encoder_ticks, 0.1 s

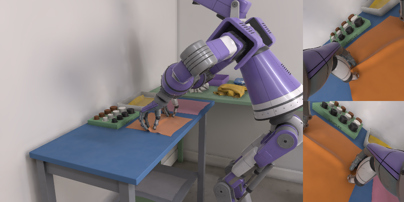R joints 79 2 -89 107 14 -102 89, 381 134 14, 0 0 -100, 100 8 0, 18, tips 16 29 123, 20 56 124, 4 70 124, -13 61 122. L joints 67 91 -78 132 21 -42 74, 376 325 15, 0 0 -100, -100 0 0, 23, tips 15 -34 124, 21 -68 125, 4 -75 125, -13 -59 122. Torso joints 411. Base. Camera -249 1374 484, 49 -83 -27, -86 -50 -2
2941,2072,1034,3270,2209,884,3066,18,16,29,123,20,56,124,4,70,124,-13,61,122,2806,3087,1164,3548,2290,1565,2890,23,15,-34,124,21,-68,125,4,-75,125,-13,-59,122,411,0,0,2048

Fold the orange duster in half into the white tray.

2941,2072,1033,3267,2209,886,3066,1,15,33,123,21,53,123,4,66,124,-13,59,122,2805,3086,1163,3546,2287,1566,2893,8,16,-45,121,21,-63,124,4,-72,125,-12,-66,122,410,0,0,2048
